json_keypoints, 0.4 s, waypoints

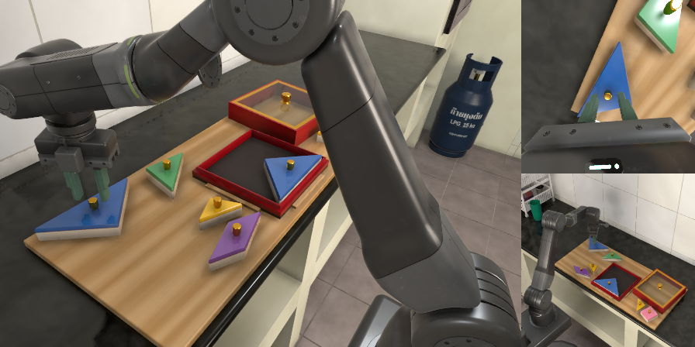R 648 127 82, 0 0 -100, -82 -57 0, 36. Base. Camera 131 382 521, 43 -67 -60, -81 -58 6
{"arm": {"points": [647.7, 127.0, 202.1, 670.9, 143.3, 82.2, 625.0, 111.5, 82.0]}, "base": [0.0, 0.0, 0.000]}

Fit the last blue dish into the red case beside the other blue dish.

{"arm": {"points": [648.6, 127.4, 182.8, 671.9, 143.2, 62.8, 625.5, 112.0, 62.7]}, "base": [0.1, 0.6, 0.000]}
